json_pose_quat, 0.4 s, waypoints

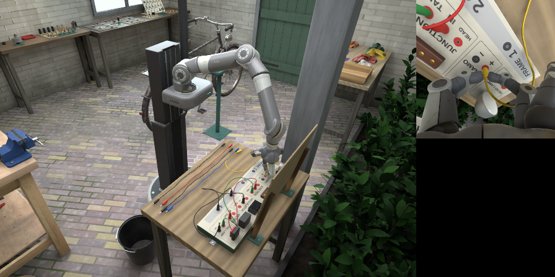R 673 -130 63, -1 1 -100, -65 76 2, 7, tips 0 -17 159, 30 125 157, 0 14 161, -30 125 157. Base. Camera 973 -1177 1039, -43 68 -59, 84 54 1
{"arm": {"position": [0.673, -0.130, 0.063], "rotation": [0.003, 0.345, -0.939, -0.008], "gripper": 0.007, "thumb": [0.000, -0.017, 0.159], "index": [0.030, 0.125, 0.157], "middle": [0.000, 0.014, 0.161], "ring": [-0.030, 0.125, 0.157]}, "base": [0.000, 0.000, 0.000]}

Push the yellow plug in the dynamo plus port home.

{"arm": {"position": [0.672, -0.130, 0.063], "gripper": 0.000, "thumb": [0.000, 0.002, 0.145], "index": [0.030, 0.115, 0.164], "middle": [0.000, -0.016, 0.138], "ring": [-0.030, 0.115, 0.164]}}
